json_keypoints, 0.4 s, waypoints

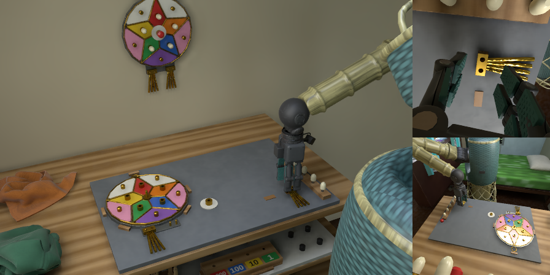R 549 -169 842, 0 1 -100, -92 40 1, 52. Camera -221 667 1626, 72 -49 -49, -58 -81 -3
{"arm": {"points": [549.8, -169.6, 962.3, 582.2, -183.0, 842.1, 516.7, -154.1, 842.6]}}

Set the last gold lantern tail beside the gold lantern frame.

{"arm": {"points": [549.8, -169.9, 966.9, 570.9, -197.6, 846.6, 527.4, -140.8, 847.1]}}
